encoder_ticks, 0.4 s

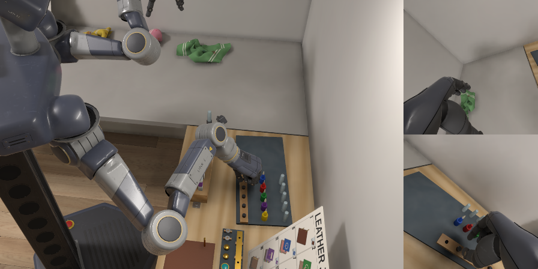R joints 59 63 -88 101 30 -82 68, 528 -281 67, 0 0 -100, 89 -46 0, 7, tips 15 31 125, 15 63 126, 7 43 74, -10 40 66, -21 39 60. L joints -32 100 49 98 -70 -113 -56, 478 262 382, 0 0 -100, -100 0 0, 96, tips 15 12 123, 21 -106 124, 4 -106 125, -13 -107 122, -28 -104 102. Torso joints 508. Base. Camera 97 -908 1041, 28 63 -72, 91 -40 0
2714,2769,1042,3195,2387,1119,2825,7,15,31,125,15,63,126,7,43,74,-10,40,66,-21,39,60,1685,3190,2604,3163,1247,767,1409,96,15,12,123,21,-106,124,4,-106,125,-13,-107,122,-28,-104,102,508,0,0,2048

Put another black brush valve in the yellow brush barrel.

2724,2736,1011,3185,2348,1145,2833,7,15,31,125,15,63,126,7,43,74,-10,41,66,-22,39,60,1685,3190,2604,3163,1247,767,1409,96,15,12,123,21,-106,124,4,-106,125,-13,-107,122,-28,-104,102,508,0,0,2048
